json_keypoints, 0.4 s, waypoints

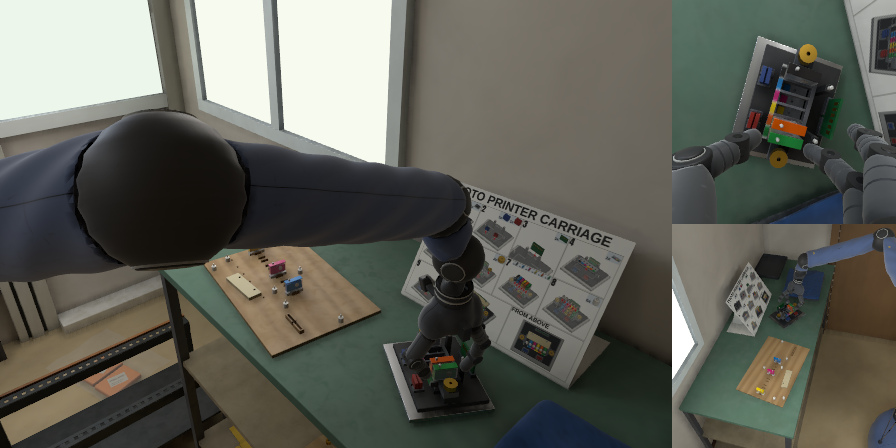R -160 -1048 80, 15 -13 -98, -10 -99 12, 80, tips 0 -40 176, 15 90 178, -15 36 179. Base. Camera -692 -567 736, 79 -39 -47, -45 -89 -1
{"arm": {"points": [-178.3, -1032.5, 197.9, -155.3, -998.8, 74.5, -165.1, -1097.9, 86.3], "thumb": [0.0, -39.5, 175.6], "index": [15.2, 90.1, 178.3], "middle": [-15.2, 36.4, 179.2]}, "base": [0.0, 0.0, 0.000]}

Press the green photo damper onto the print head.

{"arm": {"points": [-178.1, -1033.0, 197.7, -154.8, -995.4, 73.7, -165.2, -1102.3, 86.5], "thumb": [0.0, -39.3, 175.6], "index": [15.2, 90.0, 178.4], "middle": [-15.2, 52.4, 180.2]}}
